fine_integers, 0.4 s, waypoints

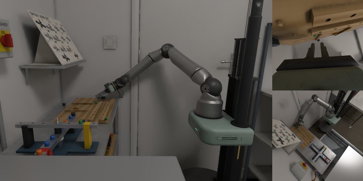R 733 -229 60, 84 28 -46, -21 96 19, 19. Base. Camera 478 1070 403, -1 -97 -23, -100 1 1
73320,-22931,5960,-1060,20646,3352,1950,0,0,0

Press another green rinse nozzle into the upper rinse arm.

73490,-22984,4950,-1042,20632,3386,1950,5,11,0
